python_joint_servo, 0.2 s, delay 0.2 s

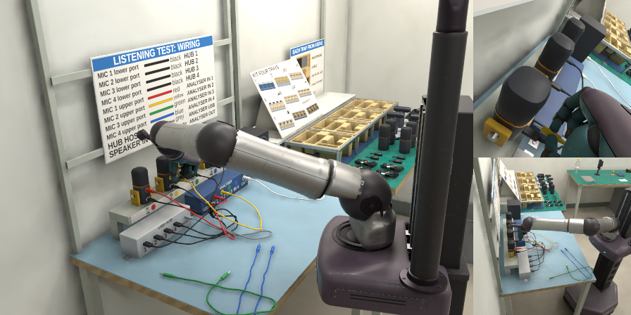R joints -17 67 -68 70 27 56 75, 629 -272 129, 14 -4 -99, -24 -97 0, 0, tips 18 37 105, 19 54 107, 6 45 63, -10 43 56, -22 42 51. Torso joints 625. Base. Camera 62 1009 729, 26 -90 -35, -96 -27 -4
arm.servo_j([-0.294, 1.165, -1.184, 1.215, 0.472, 0.979, 1.303])
arm.gripper.move(0.000)
arm.move_thumb(0.018, 0.037, 0.105)
arm.move_index(0.019, 0.054, 0.107)
arm.move_middle(0.006, 0.045, 0.063)
arm.move_ring(-0.010, 0.043, 0.056)
arm.move_little(-0.022, 0.042, 0.051)
torso.move(0.625)
base.move(0.000, 0.000, 0.000)

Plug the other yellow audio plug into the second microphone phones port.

arm.servo_j([-0.276, 1.170, -1.174, 1.185, 0.471, 0.977, 1.288])
arm.gripper.move(0.001)
arm.move_thumb(0.020, 0.052, 0.097)
arm.move_index(0.023, 0.039, 0.096)
arm.move_ring(-0.010, 0.042, 0.056)
arm.move_little(-0.021, 0.041, 0.052)
